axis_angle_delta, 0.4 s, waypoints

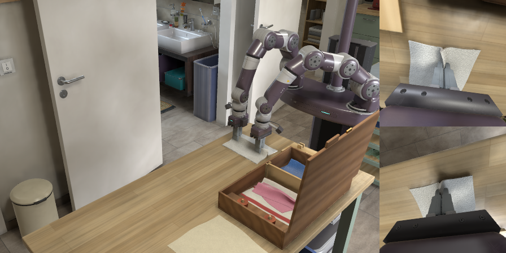R 430 -222 25, 0 0 -100, -100 5 0, 6. L 439 -81 24, 1 0 -100, 100 -5 1, 6. Base. Camera 1706 788 953, -61 -64 -47, -73 69 0

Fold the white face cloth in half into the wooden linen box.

right position: 0.2 0.2 2.8; rotation: -0.08 -0.96 -0.26 1.6; gripper: 0.6
left position: 0.2 0.0 2.9; rotation: -0.11 -0.97 -0.20 2.0; gripper: 0.5
base: 0.0 0.0 0.0
